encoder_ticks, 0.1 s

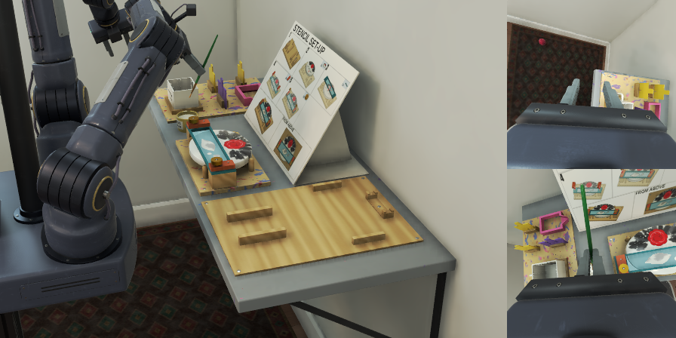R joints -51 72 43 51 98 -84 -85, 418 324 177, 60 5 -80, -9 -99 -12, 5. L joints 79 -10 19 112 -17 27 -136, 248 600 164, 23 49 -84, 96 0 27, 45. Torso joints 447. Base. Camera 42 -1453 838, 25 85 -47, 96 -29 -1
1463,2872,2535,2626,3164,1089,1084,5,2945,1934,2260,3327,1857,2359,501,45,447,0,0,2048

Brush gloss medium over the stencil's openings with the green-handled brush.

1417,2936,2519,2546,3143,1099,1045,0,2945,1934,2260,3327,1857,2360,501,45,447,0,0,2048
